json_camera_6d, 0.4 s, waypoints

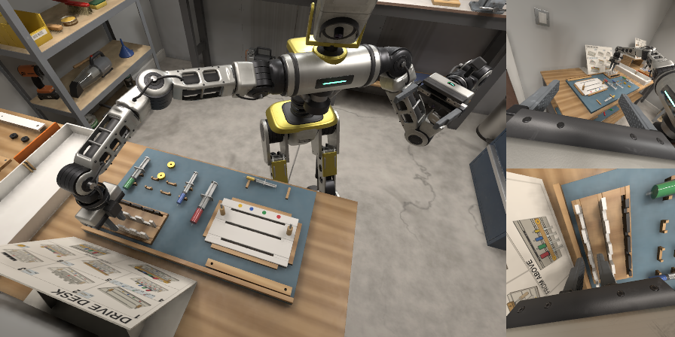R -388 153 750, 1 62 79, 31 -75 58, 24. L 426 -150 679, -84 52 -18, -53 -67 52, 110. Base. Camera 771, -1 -62 -79
{"right": {"position": [-0.388, 0.153, 0.750], "rotation": [-0.950, -0.242, 0.197, 0.312, -0.750, 0.583], "gripper": 0.024}, "left": {"position": [0.426, -0.150, 0.679], "rotation": [-0.153, -0.533, -0.832, -0.528, -0.668, 0.525], "gripper": 0.110}, "base": [0.000, 0.000, 0.000]}

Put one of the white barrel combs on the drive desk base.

{"right": {"position": [-0.385, 0.175, 0.776], "rotation": [-0.950, -0.241, 0.199, 0.312, -0.749, 0.584], "gripper": 0.024}, "left": {"position": [0.426, -0.150, 0.679], "rotation": [-0.153, -0.533, -0.832, -0.528, -0.668, 0.525], "gripper": 0.110}, "base": [0.000, 0.000, 0.000]}
